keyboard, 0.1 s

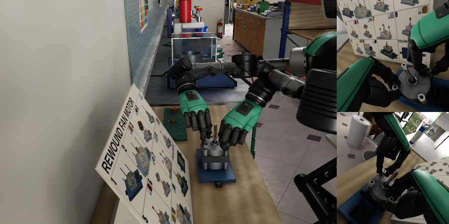R 95 408 791, 14 98 -14, 21 -17 -96, 6, tips 15 35 125, 24 56 126, 6 56 126, -10 40 66, -21 39 59. L 154 409 729, -15 98 15, 73 1 69, 6, tips 15 -35 125, 25 -55 126, 7 -57 126, -10 -40 66, -22 -39 60. Base. Camera 1363, -1 39 92, 100 3 0

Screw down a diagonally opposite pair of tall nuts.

R> e3 x6 thumb 0 8 -2 index 0 2 -1 middle 0 -5 0 L> d1 k1 e2 x6 thumb 0 -3 -1 middle 0 3 0 ring 0 0 -1 little 0 0 -3
